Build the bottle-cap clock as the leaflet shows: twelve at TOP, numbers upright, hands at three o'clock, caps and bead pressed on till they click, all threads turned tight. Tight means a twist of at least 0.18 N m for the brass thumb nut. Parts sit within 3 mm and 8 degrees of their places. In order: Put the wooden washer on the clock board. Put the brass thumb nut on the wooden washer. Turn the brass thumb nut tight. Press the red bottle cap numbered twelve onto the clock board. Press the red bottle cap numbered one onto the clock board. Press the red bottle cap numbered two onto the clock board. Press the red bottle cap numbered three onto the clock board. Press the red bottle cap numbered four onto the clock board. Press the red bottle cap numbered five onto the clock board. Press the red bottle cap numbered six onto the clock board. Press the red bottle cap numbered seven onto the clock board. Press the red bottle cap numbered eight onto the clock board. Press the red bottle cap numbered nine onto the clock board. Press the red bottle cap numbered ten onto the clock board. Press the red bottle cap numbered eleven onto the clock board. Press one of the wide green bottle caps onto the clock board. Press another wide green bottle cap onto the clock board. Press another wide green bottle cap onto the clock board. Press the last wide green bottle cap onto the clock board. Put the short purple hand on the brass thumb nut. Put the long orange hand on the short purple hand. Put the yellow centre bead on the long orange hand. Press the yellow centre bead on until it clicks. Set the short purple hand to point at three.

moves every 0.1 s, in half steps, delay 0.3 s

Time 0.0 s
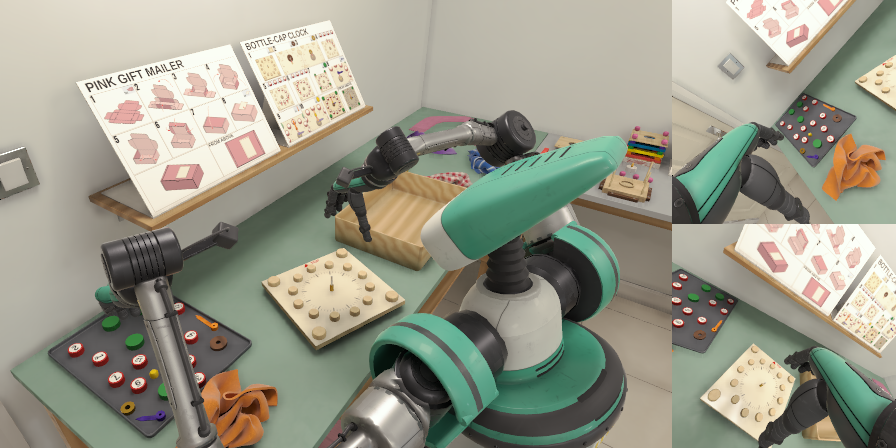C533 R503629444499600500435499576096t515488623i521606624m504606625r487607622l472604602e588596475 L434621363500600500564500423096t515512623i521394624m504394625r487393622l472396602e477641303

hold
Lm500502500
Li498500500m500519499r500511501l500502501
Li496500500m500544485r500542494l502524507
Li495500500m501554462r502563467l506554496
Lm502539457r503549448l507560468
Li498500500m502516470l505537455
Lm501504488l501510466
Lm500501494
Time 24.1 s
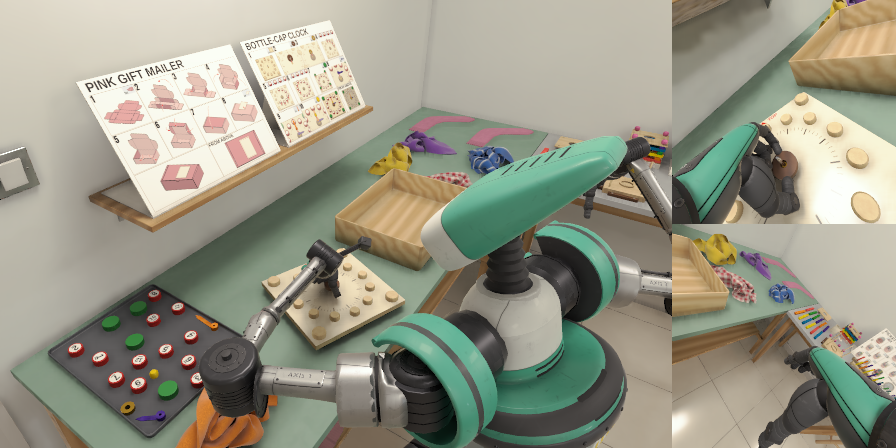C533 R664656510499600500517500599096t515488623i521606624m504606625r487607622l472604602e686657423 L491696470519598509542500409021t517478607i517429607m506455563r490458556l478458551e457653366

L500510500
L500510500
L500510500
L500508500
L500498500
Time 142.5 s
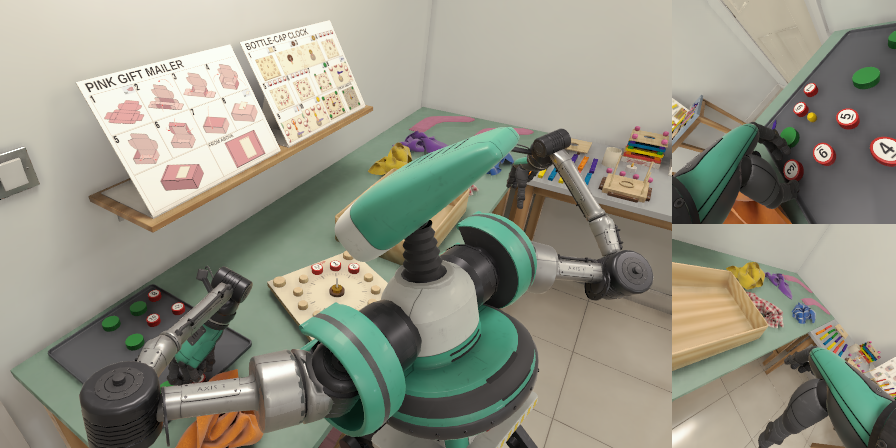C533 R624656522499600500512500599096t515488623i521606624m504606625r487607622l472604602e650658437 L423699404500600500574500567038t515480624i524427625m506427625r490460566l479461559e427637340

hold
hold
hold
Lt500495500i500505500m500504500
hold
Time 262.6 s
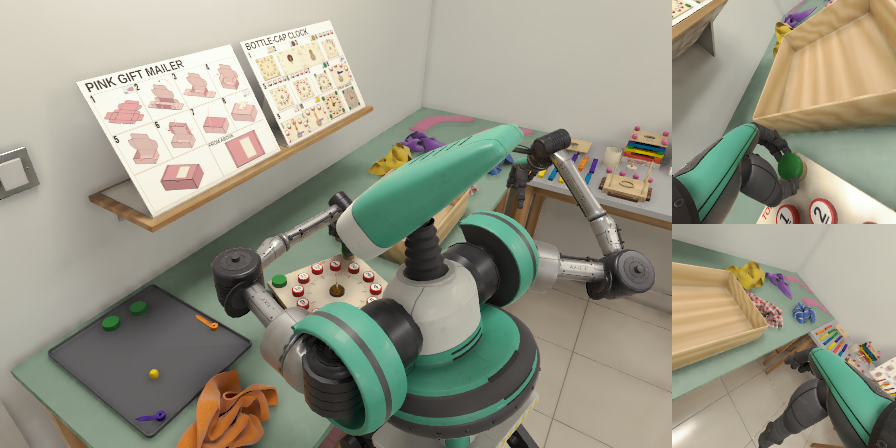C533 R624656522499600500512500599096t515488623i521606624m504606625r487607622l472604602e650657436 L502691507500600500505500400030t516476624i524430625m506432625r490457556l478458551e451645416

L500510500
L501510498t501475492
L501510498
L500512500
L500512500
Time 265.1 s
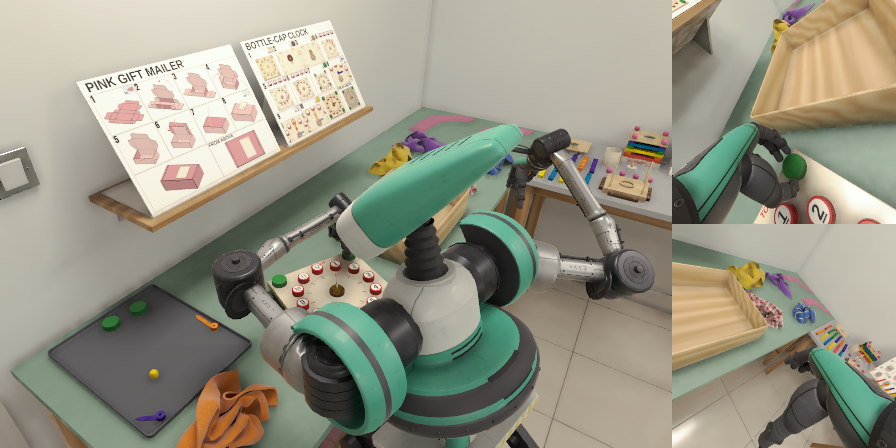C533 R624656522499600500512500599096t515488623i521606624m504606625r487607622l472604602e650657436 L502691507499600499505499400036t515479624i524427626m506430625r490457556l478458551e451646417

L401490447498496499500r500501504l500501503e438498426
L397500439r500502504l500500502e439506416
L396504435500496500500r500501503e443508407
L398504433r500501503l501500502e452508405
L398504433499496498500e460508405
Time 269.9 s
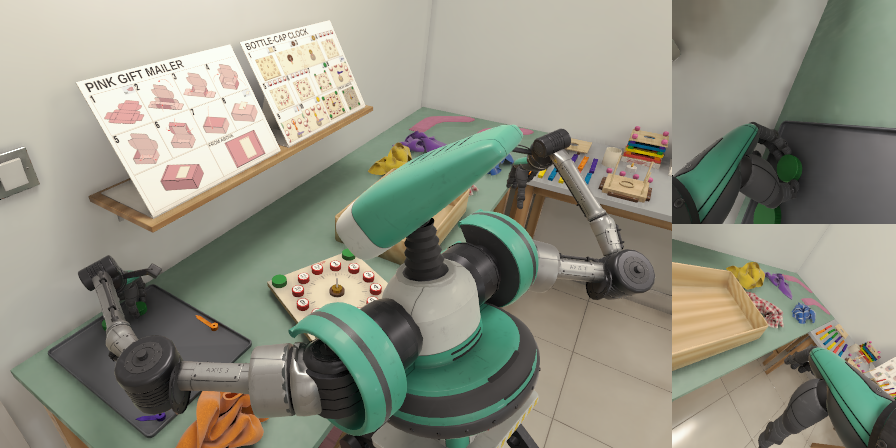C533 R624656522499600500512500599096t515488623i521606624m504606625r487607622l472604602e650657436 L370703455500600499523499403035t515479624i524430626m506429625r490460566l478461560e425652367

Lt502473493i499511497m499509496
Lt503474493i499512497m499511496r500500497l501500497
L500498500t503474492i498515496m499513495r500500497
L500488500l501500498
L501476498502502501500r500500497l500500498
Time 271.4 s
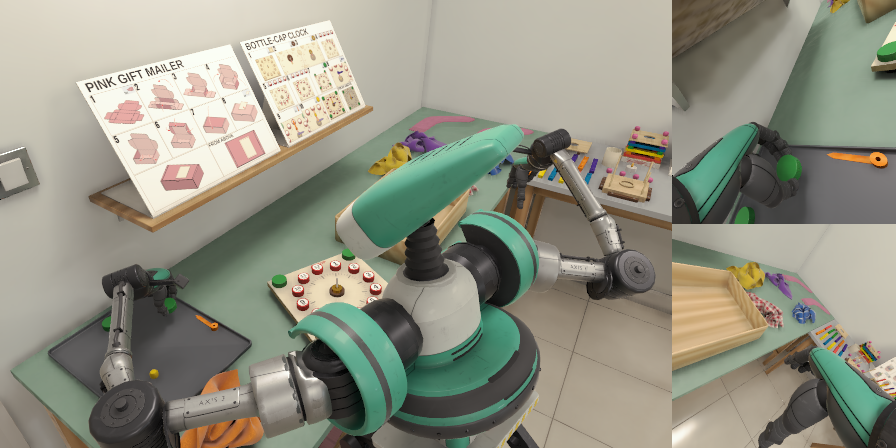C533 R624656522499600500512500599096t515488623i521606624m504606625r487607622l472604602e651657436 L396692448498599512507513401031t515477624i524431625m506431625r490459557l478459552e426650343

L623472500485518500500
L622478504485520500500e491486523
L621482506490518499500
L623484506494518498500
L623484508496518499500
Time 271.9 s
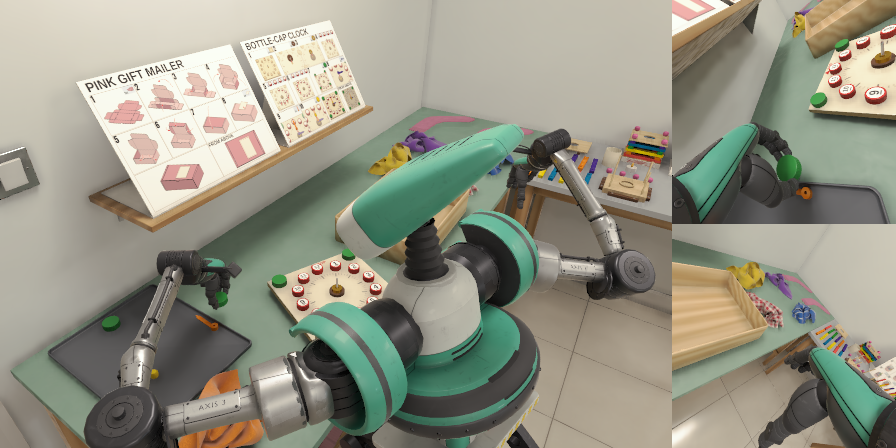C533 R624656522499600500512500599096t515488623i521606624m504606625r487607622l472604602e651657436 L429684447499600504491503400031t515477624i524431625m506431625r490458556l478459551e427647339

L620486509498518499500
L619486511500518500500
L619486513500518500500e493490569
L619486513498518499500e496486580
L620488516498516499500e501488590
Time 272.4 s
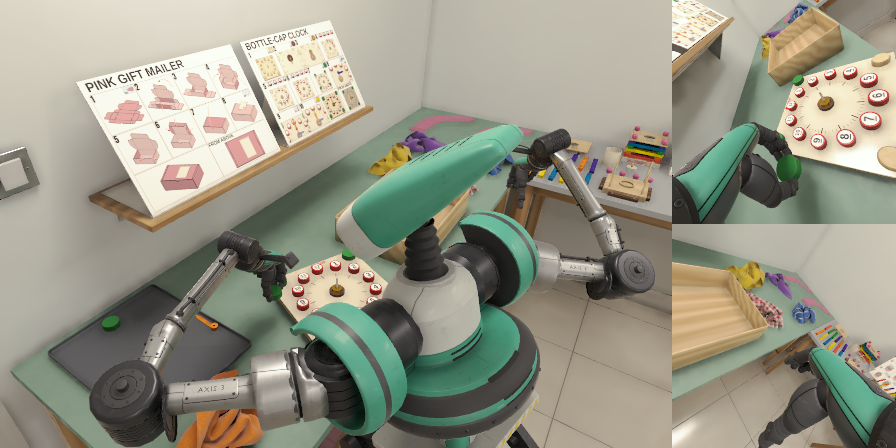C533 R624656522499600500512500599096t515488623i521606624m504606625r487607622l472604602e650657436 L461680450499600500475500403031t515477624i524431625m506431625r490458556l478458551e425645349

L620492518501516498500e510490596
L618496517501518498500
L618504517500518500500
L617508519500516500500
L613518518500516500500
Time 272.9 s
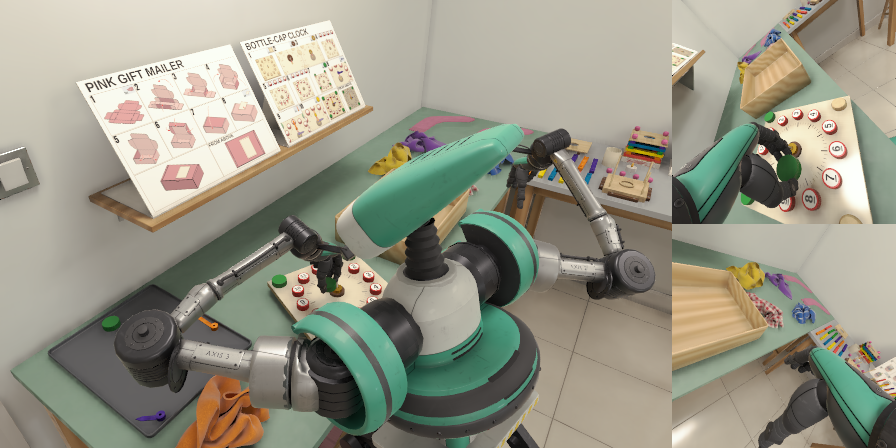C533 R624656522499600500512500599096t515488623i521606624m504606625r487607622l472604602e651657436 L494677455500600500460500408031t515477624i524431625m506431625r490458556l478458551e425642371

L606528516501518498500e547502588
L592532514502518499500
L573534513502516499500
L552530509502514499500
L530526504501512498500
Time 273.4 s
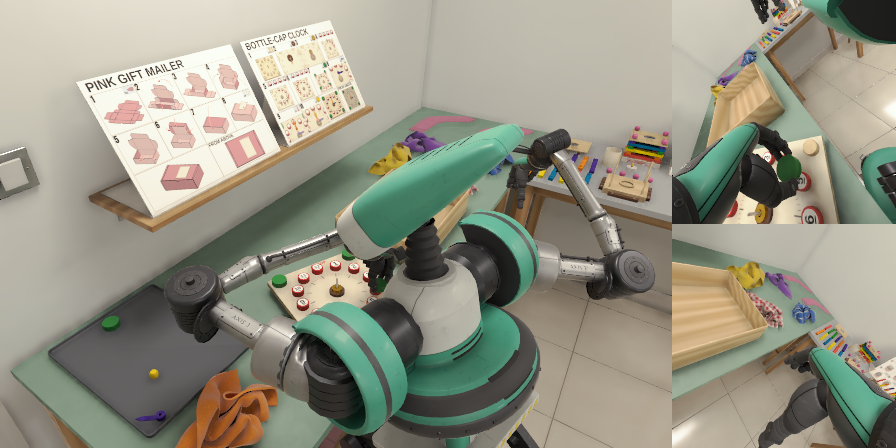C533 R624656522499600500512500599096t515488623i521606624m504606625r487607622l472604602e651657436 L524682460500600499446499416031t515477624i524431625m506431625r490458556l478458551e436642399

L514518502501510498500
L504512501
L499508502
hold
hold
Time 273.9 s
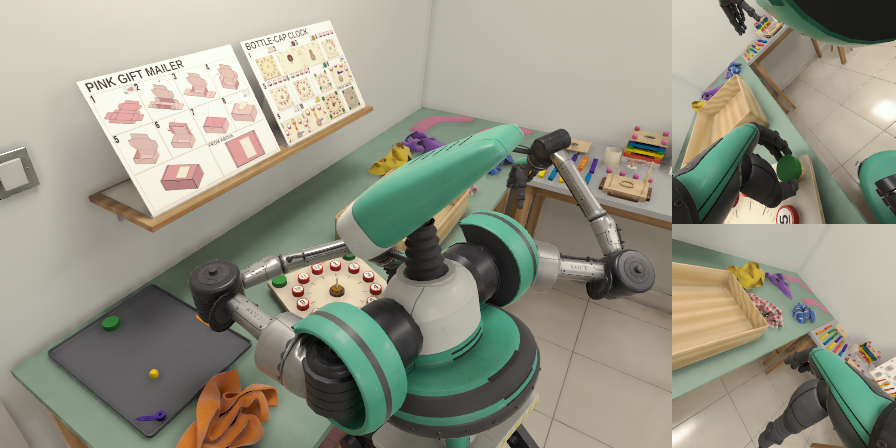C533 R624656522499600500512500599096t515488623i521606624m504606625r487607622l472604602e651657436 L534688462500600500436500423031t515477624i524431625m506431625r490458556l478458551e443645408

L498500499500502500500
hold
L500500500500500500500
hold
hold
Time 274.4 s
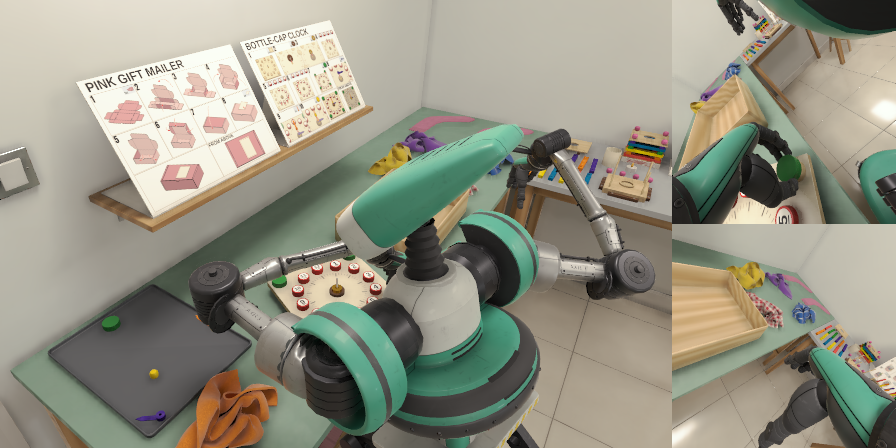C533 R624656522499600500512500599096t515488623i521606624m504606625r487607622l472604602e651657436 L534689463500600500436500423031t515477624i524431625m506431625r490458556l478458551e443646408

hold
L501502498
L501504498
L501508498
L501510498
L501510498
L500510500
hold
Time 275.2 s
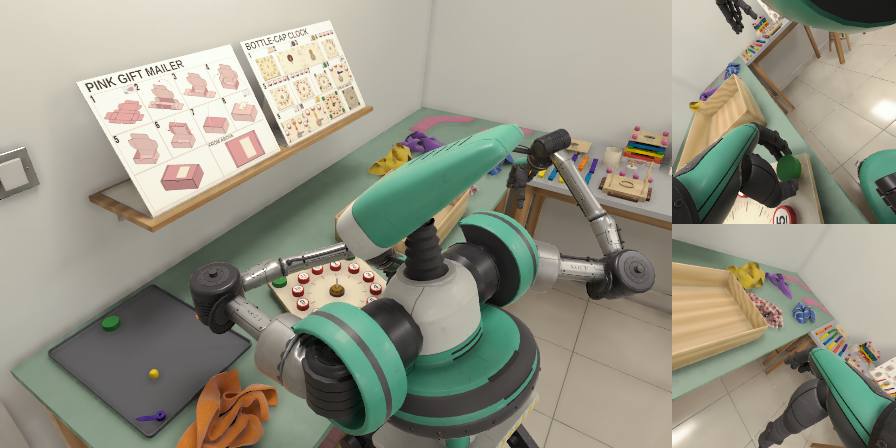C533 R624656522499600500512500599096t515488623i521606624m504606625r487607622l472604602e651657436 L534691462500600500436500423031t515477624i524431625m506431625r490458556l478458551e443647408

hold
L500498500502500501500
hold
hold
hold
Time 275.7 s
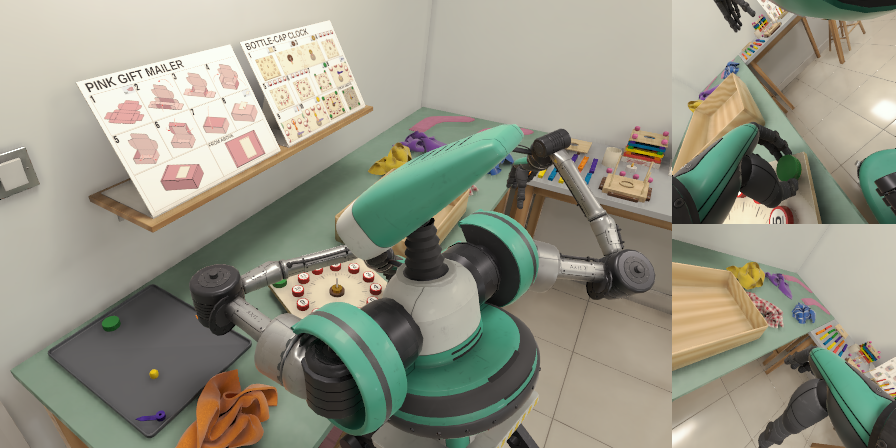C533 R624656522499600500512500599096t515488623i521606624m504606625r487607622l472604602e651657436 L534693462500600500436500423031t515477624i524431625m506431625r490458556l478458551e443648408

hold
L501502498
L501506498
L500510500
L500510500
L500510500
L500512500
L500516500
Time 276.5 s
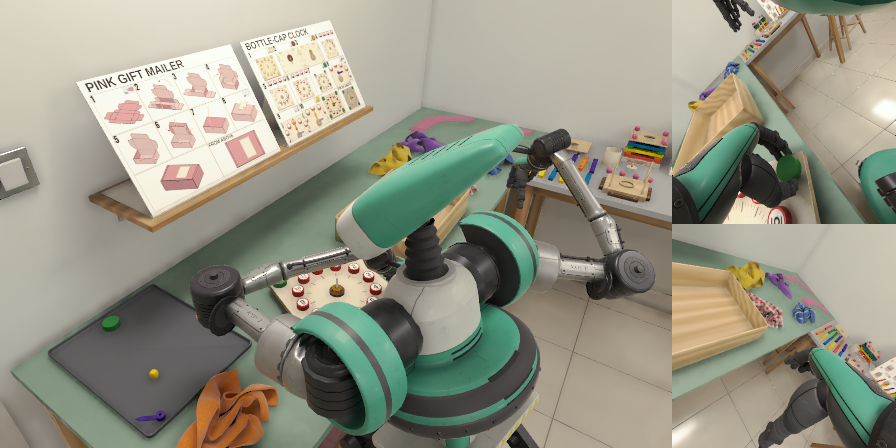C533 R624656522499600500512500599096t515488623i521606624m504606625r487607622l472604602e651657436 L534694462500600500436500423031t515477624i524431625m506431625r490458556l478458551e443648408

L500520500
L498522499
L499526498
L500500500
hold
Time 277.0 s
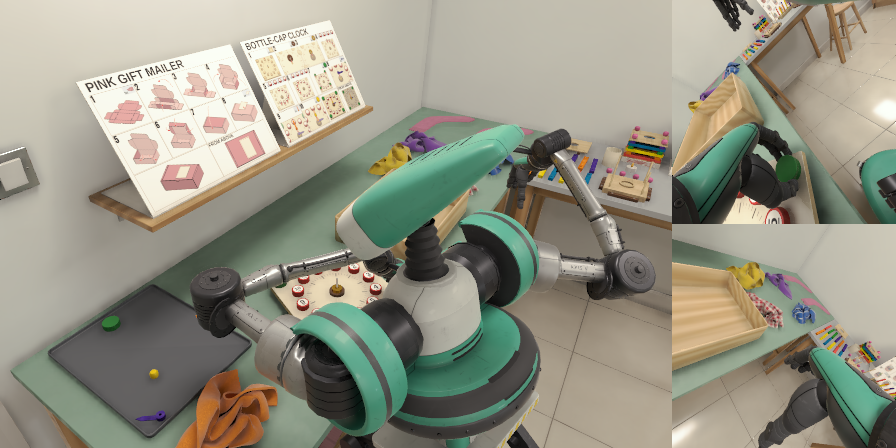C533 R624656522499600500512500599096t515488623i521606624m504606625r487607622l472604602e651657436 L535695462500600501436501423031t515478624i524433625m506432625r490458556l478458551e443649408

hold
hold
hold
hold
L498502499t501486497i499506498m500506498
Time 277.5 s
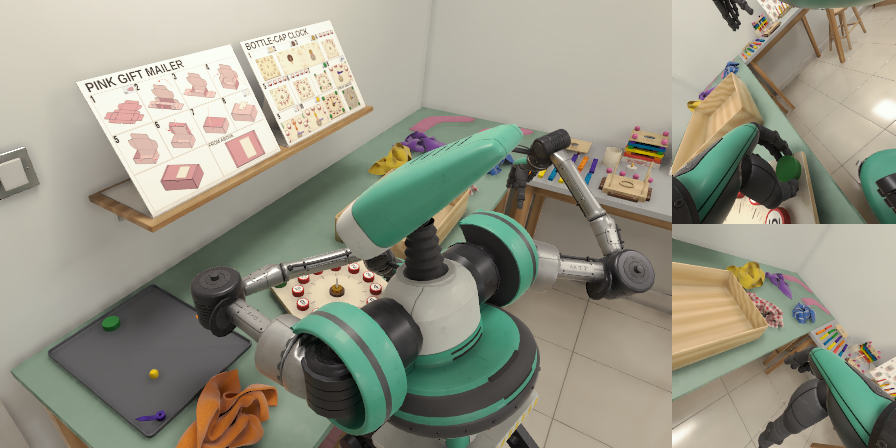C533 R624656522499600500512500599096t515488623i521606624m504606625r487607622l472604602e650657436 L535695462500600500436500423031t515478624i524433625m506432625r490458556l478458551e443649408

L498500499498500501500t500499500i500500501m500501500
L498492499t500501500i500499500m500499500
L498480499t500502500i500499500m500499500
L490462499500496500500t500502500i500499500m500499500
L476448495500490500500t500503500i500498500m500498500
L450444494500486500500t500504500i500494500m500494500r500500503l500501501
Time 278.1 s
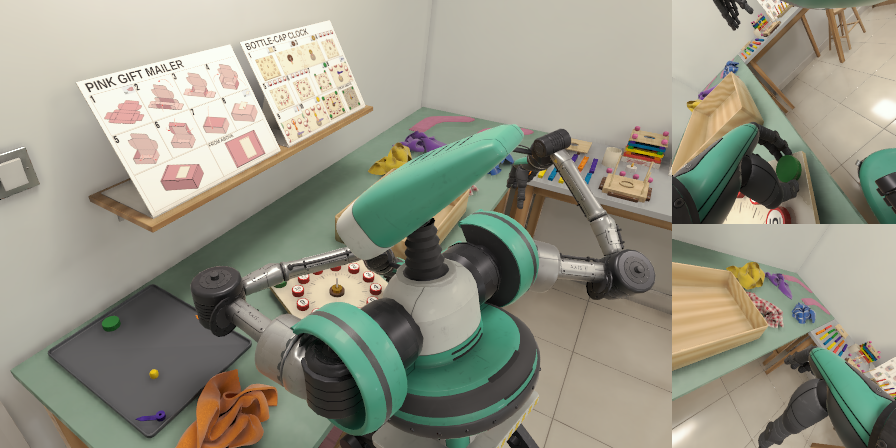C533 R624656522499600500512500599096t515488623i521606624m504606625r487607622l472604602e651657436 L534694462500600500436499423034t515480624i524431626m506430625r490458556l478458551e443649408

L425448493500482500500t500502500r500501504l501503503
L401456490500480500500r501503504l501502505e451478424
L387466488498480499500i500498500r500501505l501501503
L379480488498480499500r500501505l500500502
L375492487500480500500r500500504l500500502
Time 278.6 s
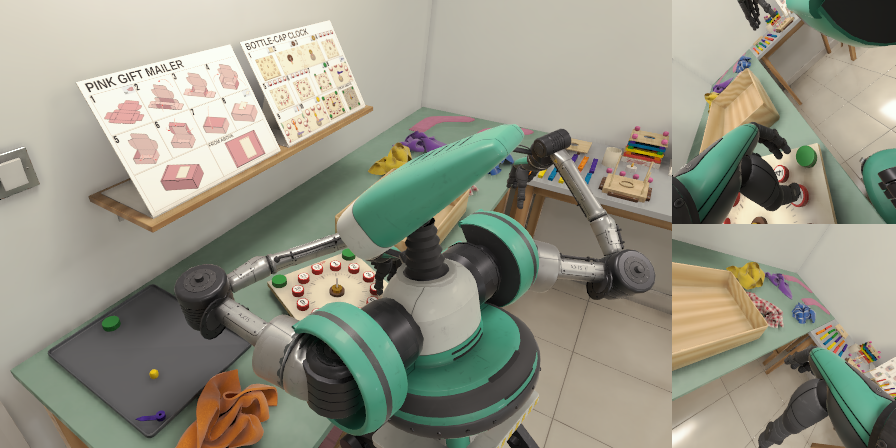C533 R624656522499600500512500599096t515488623i521606624m504606625r487607622l472604602e650657436 L524682461500600500444500417044t515484624i524425626m506425625r490458559l478460553e437644401

L375498487500480500500
L374502489499480502500r500500502l501500502e482504403
L374506489499480502500r500500501e489502407
L374510489500480500500l500500502e496504413
L374512489500480500500l500500501
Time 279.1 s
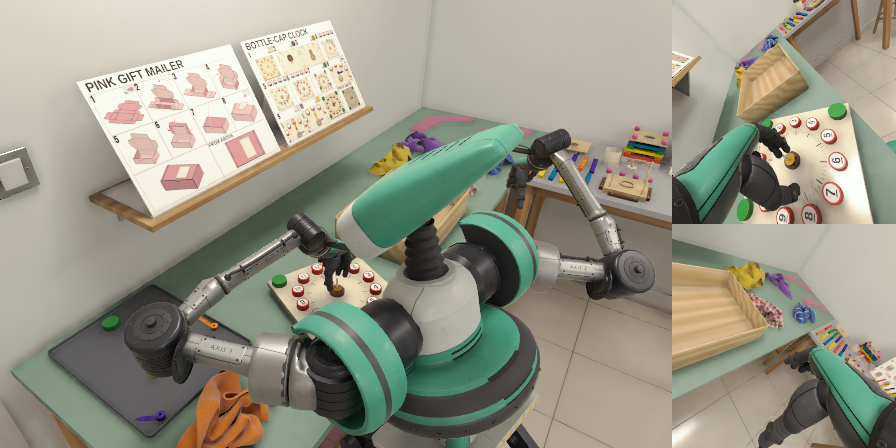C533 R624656522499600500512500599096t515488623i521606624m504606625r487607622l472604602e650657436 L492677457501600500460500408045t515484624i524423626m506424625r490460565l478461557e426644374

L374512489500478500500
L377512488500478500500
L374512489499480502500
L374512489499480502500
L374514489500480500500
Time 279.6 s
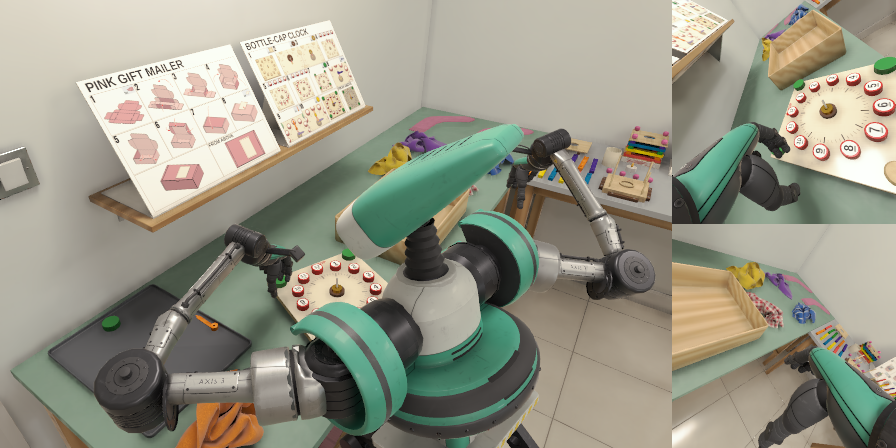C533 R624656522499600500512500599096t515488623i521606624m504606625r487607622l472604602e651657436 L458680453500600500479500402045t515484624i524423626m506424625r490460566l478461559e425645352

L374516489500480500500e504498480
L375520487499478502500
L374524489501478502500
L372532488501480502500
L372536488499480502500
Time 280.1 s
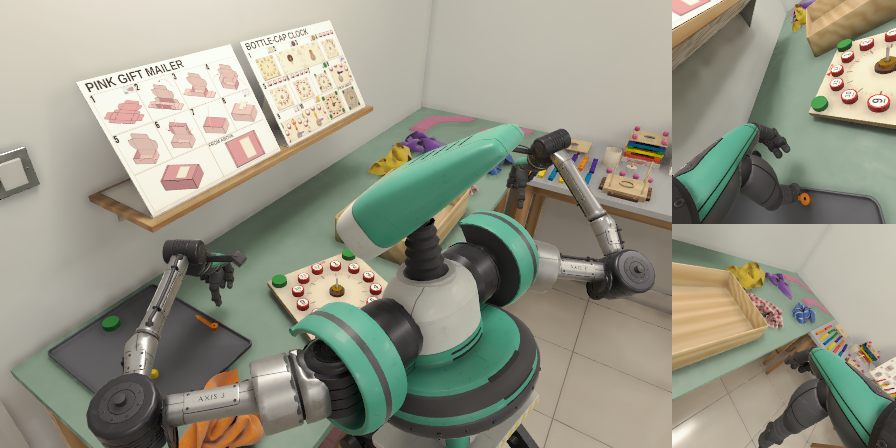C533 R624656522499600500512500599096t515488623i521606624m504606625r487607622l472604602e651657436 L424684449501600499497499400045t515484624i524423626m506424625r490460566l479461559e426646344

L374536489499480502500
L374526489501478502500e495504532
L376514489501478502500e495500540
L386504490501480502500e495498546
L400502492499480502500
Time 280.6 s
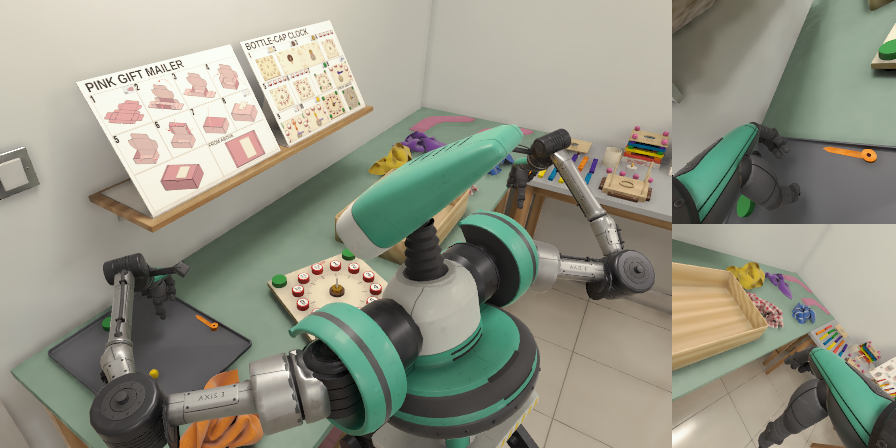C533 R624656522499600500512500599096t515488623i521606624m504606625r487607622l472604602e650657436 L390692445501600499516499401045t515484624i524423626m506424625r490460566l479461559e426649346

L424504495499480504500
L451512496499482504500
L473512499501486502500
L489506501501490502500
L498502501499494502500
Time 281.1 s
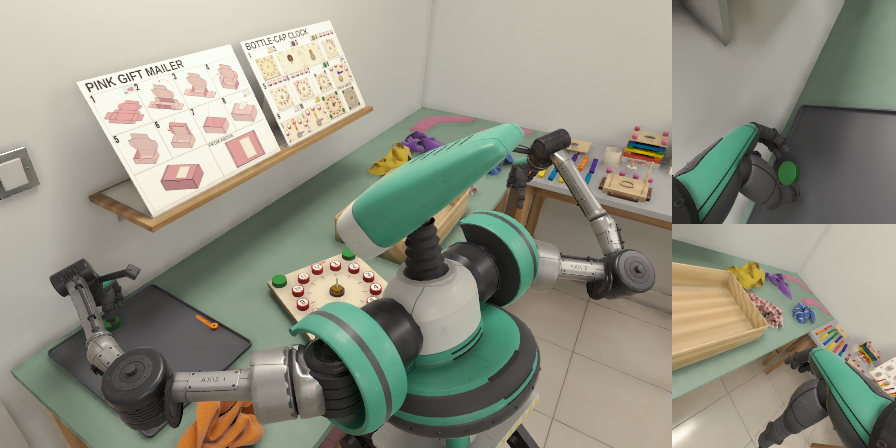C533 R623656522499600500512500599096t515488623i521606624m504606625r487607622l472604602e651657436 L362695441501600499534499406045t515484624i524423626m506424625r490460566l479461559e425649358

L502500501500496500500
hold
hold
hold
L501506502
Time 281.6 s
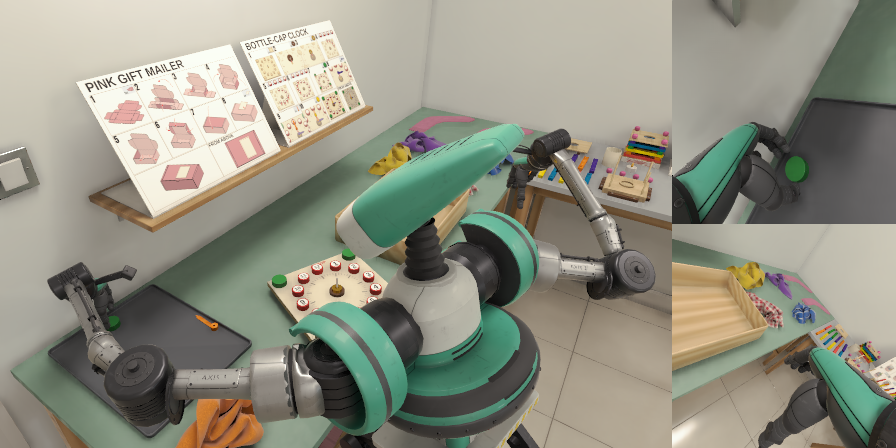C533 R624656522499600500512500599096t515488623i521606624m504606625r487607622l472604602e651657436 L358697441500600500542500409045t515484624i524423626m506424625r490460566l479461559e425650360

L501516502
L501522502
L500520500
L500516500
L500510500
hold
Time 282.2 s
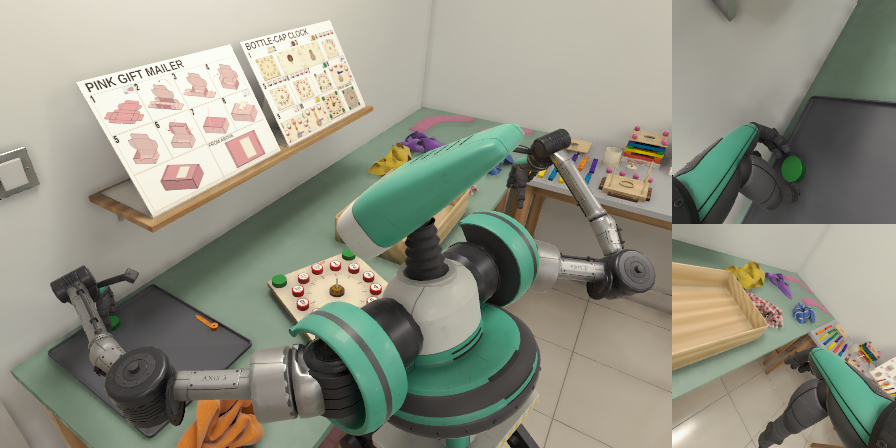C533 R624656522499600500512500599096t515488623i521606624m504606625r487607622l472604602e651657436 L359700441500600500542500409045t515484624i524423626m506424625r490460566l479461559e425651360

L500502500
hold
hold
Lt500497500i500503500m500503500
Lt500495500i500505500m500505500
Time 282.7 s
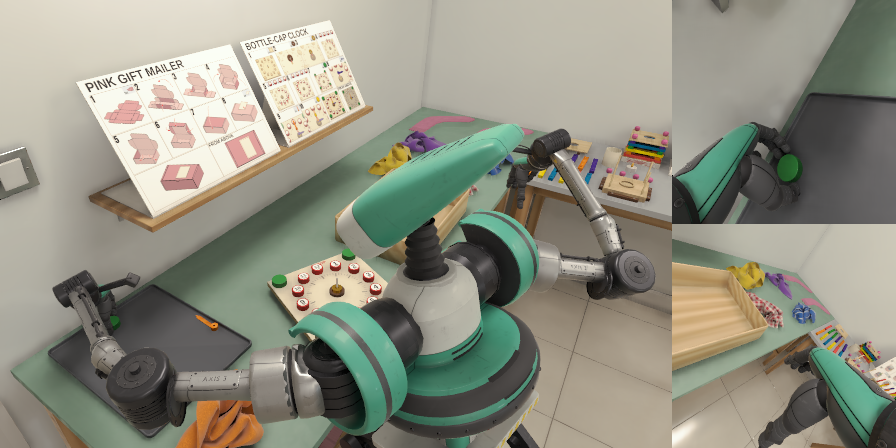C533 R624656522499600500512500599096t515488623i521606624m504606625r487607622l472604602e651657436 L359702442500600500542500409045t515484624i524423626m506424625r490460566l479461559e425652360

Lt500495500i500506500
Lt500496500i500506500m500505500
Lt500496500i500506500m500505500
Lt500501500i499501500m500505500
Lt501495499i499503499m500502499
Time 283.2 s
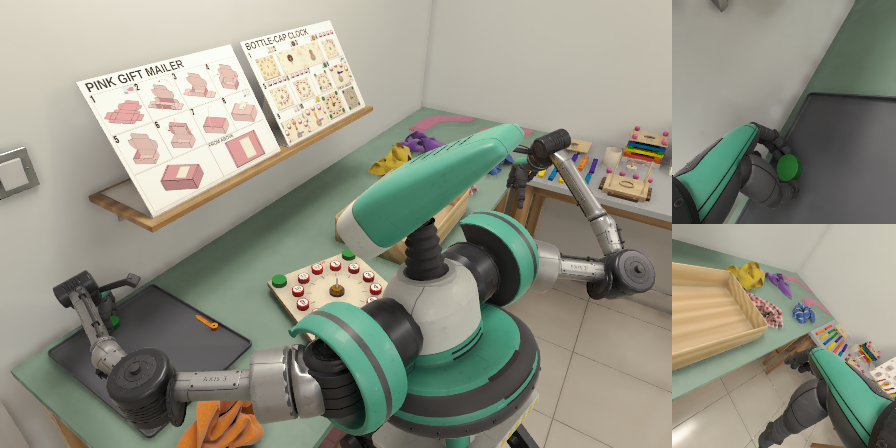C533 R624656522499600500512500599096t515488623i521606624m504606625r487607622l472604602e651657436 L359703442500600500542500409036t515479624i524428626m506428625r490460566l479461559e425652360

Lt501484497i499507498m500505498r500500498l500499498
Lt502475493i499511497m500508496r500500497l501500497
Lt502477494i499511497m500509497r500500497l501499497
L500496500i498512497m500510496r500500497l501499498
L500488500i498513497r500500497l501499498
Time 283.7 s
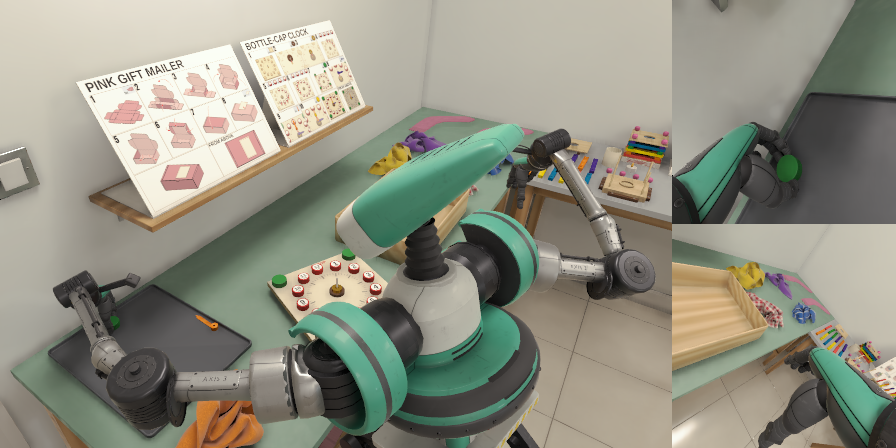C533 R624656522499600500512500599096t515488623i521606624m504606625r487607622l472604602e651657436 L359703441500600500542500409032t515478624i524431625m506431625r490460565l478461558e425652360

L502476499500502500500r500500497l500500498
L513462499500510500500
L529456502500520500500m500510497r500499497l500500498
L558466502500532500500
L586482498500540500500t502477494r500499498l500499498
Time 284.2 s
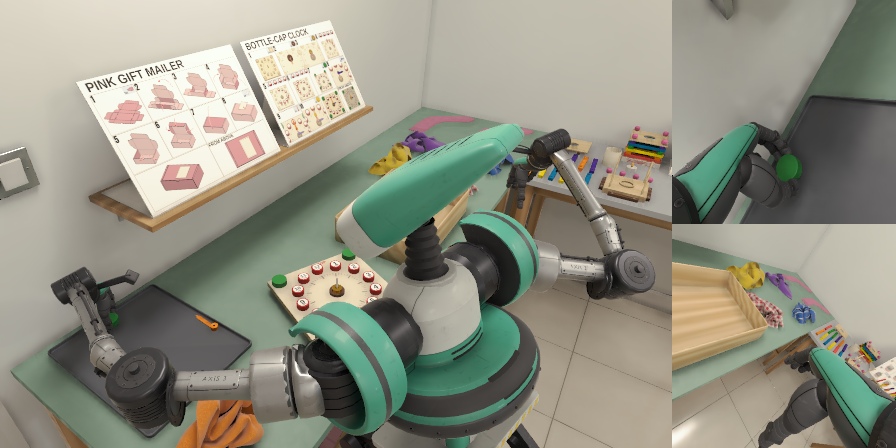C533 R624656522499600500512500599096t515488623i521606624m504606625r487607622l472604602e651657436 L359699441500600500541500409031t515477624i524431626m506432625r490460560l479460554e425651360

L608494493501544498500t502476493i498514496m500511496r500499498e505498445
L621494491501546498500t502474493m500512496e508496444
L626482488499546498500r499499499l500499499e507494452
L627472486499546498500r499499499e507492460
L626476488499546498500
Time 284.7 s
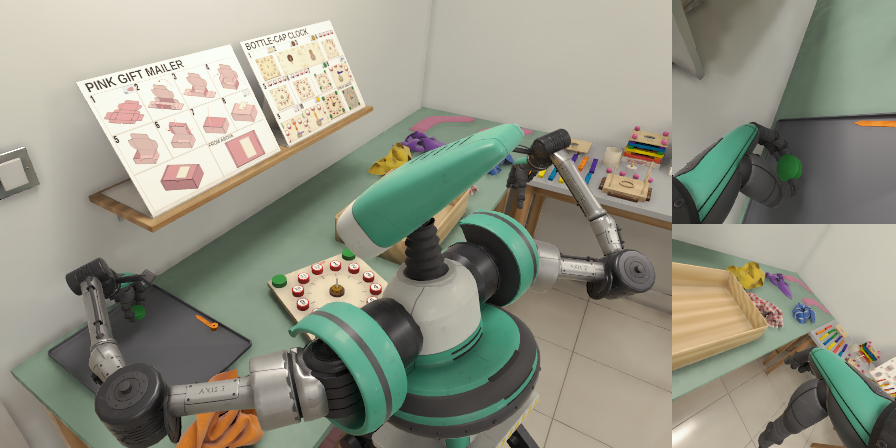C533 R624656522499600500512500599096t515488623i521606624m504606625r487607622l472604602e651657436 L379693441499600500509500400031t515477624i524431625m506432625r490459557l478459552e425650351

L626484488499546496500
L627490486499546496500
L625492484501544498500
L625492484501544498500
L625492484499546498500
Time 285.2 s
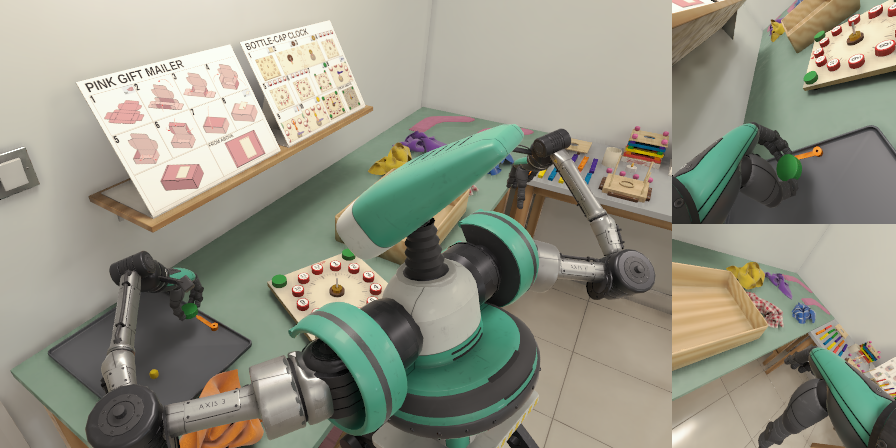C533 R624656522499600500512500599096t515488623i521606624m504606625r487607622l472604602e651657436 L412687439499600500468499405030t515477624i524431625m506432625r490458556l478458551e427648340

L625492486499546498500e497496512
L625492486499546498500
L625490484499546498500
L625492484499546498500
L621494485501546498500
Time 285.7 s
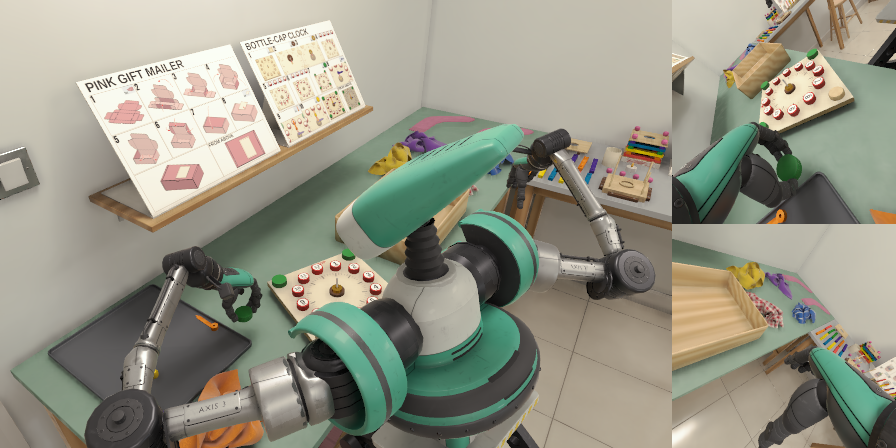C533 R624656522499600500512500599096t515488623i521606624m504606625r487607622l472604602e651657436 L449685435499600500429499429030t515477624i524431625m506432625r490458556l478458551e427648339

L615498485501546498500e490504555
L599502487499544498500
L582508488499544498500
L559516492501540498500
L537520496501532498500
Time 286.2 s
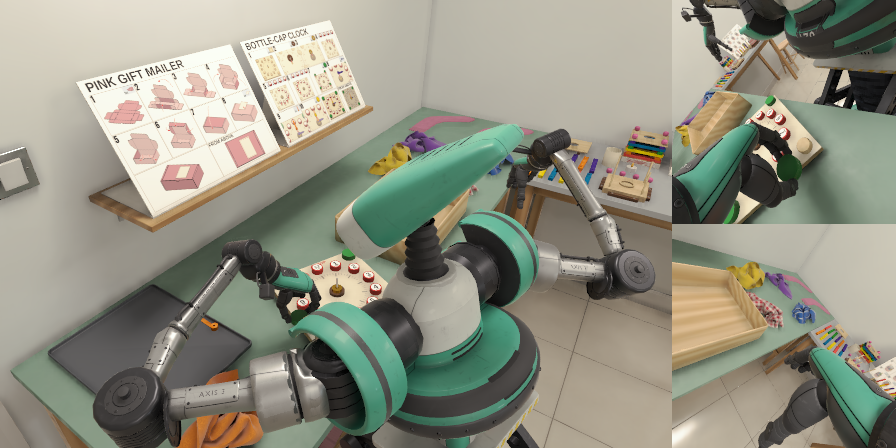C533 R624656522499600500512500599096t515488623i521606624m504606625r487607622l472604602e651657436 L477684432499600500408499461030t515477624i524431625m506432625r490458556l478458551e425650349

L517518499500522500500
L504512499500514500500
L501506498
L501504498
L500502500500500500500
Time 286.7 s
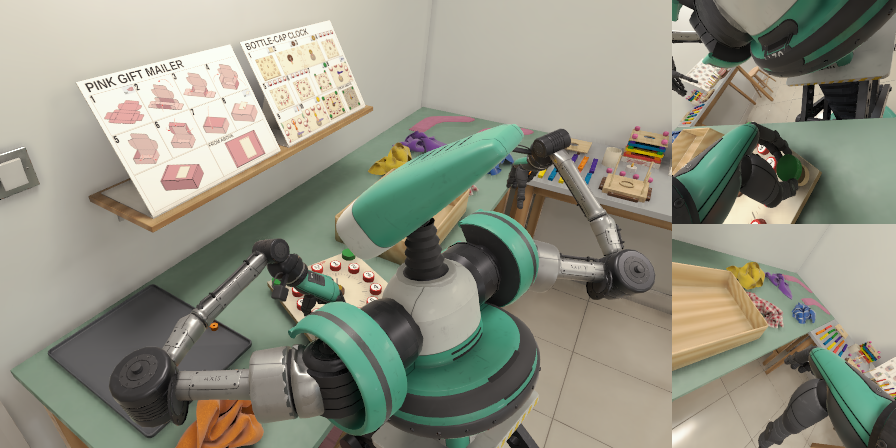C533 R624656522499600500512500599096t515488623i521606624m504606625r487607622l472604602e651657436 L489688431499600500401499489030t515477624i524431625m506432625r490458556l478458551e425653362

hold
Lt503474492r500499500
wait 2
L496502499
L494506498
L494510498
L494510498
